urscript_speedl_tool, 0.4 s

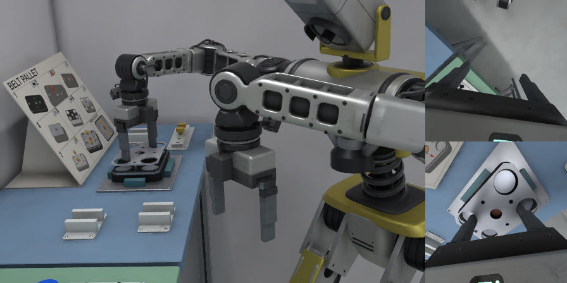R -207 457 1335, 0 100 0, 57 0 82, 89. L 24 391 788, 0 100 0, 59 0 -81, 110. Base. Camera 1373, -2 32 95, 100 5 0

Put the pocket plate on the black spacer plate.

speedl(in_tool([0.000, 0.000, 0.019, 0.00, 0.00, 0.00]), a=5) # right
rq_move(72) # right
speedl(in_tool([0.000, 0.000, 0.000, 0.00, 0.00, 0.00]), a=5) # left
rq_move(0) # left
set_base([0.000, 0.000, 0.000])
